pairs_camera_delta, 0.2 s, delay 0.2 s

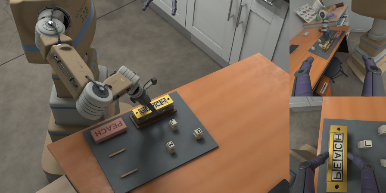R 31 38 1663, 42 39 82, 48 67 -57, 43, tips 0 -29 146, 0 30 146. L 60 -369 1728, -32 94 -7, -82 -24 51, 126, tips 0 75 146, 0 -74 147. Base. Camera 2137, -2 -63 -78

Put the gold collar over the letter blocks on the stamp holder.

R: position x=+0 y=+6 z=+6 rotation rx=+0.0 ry=+0.0 rz=+0.0 grip=+5 thumb thumb_x=+0 thumb_y=-4 thumb_z=+0 index index_x=+0 index_y=+3 index_z=+0 | L: position x=+0 y=+0 z=+0 | base forward=+0 left=+0 turn_left=+0.0
